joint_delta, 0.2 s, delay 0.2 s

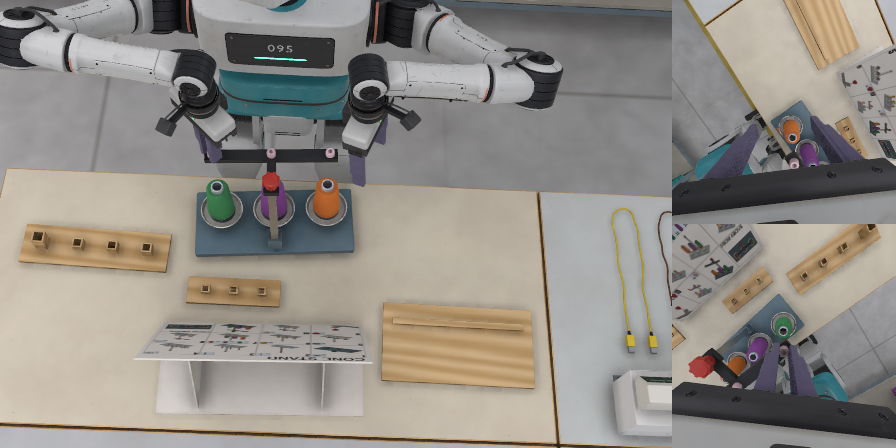R joints 126 39 -96 124 -57 89 -53, 309 -126 296, 0 0 -100, -70 -71 0, 16. L joints 117 46 -83 125 -62 104 -29, 314 179 308, 3 8 -100, 93 -37 0, 90. Torso joints 357. Base. Camera 1084 93 1677, -42 2 -91, -4 100 4

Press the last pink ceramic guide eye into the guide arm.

R496500499502496497502494 L500500500499500500499500 B500500500
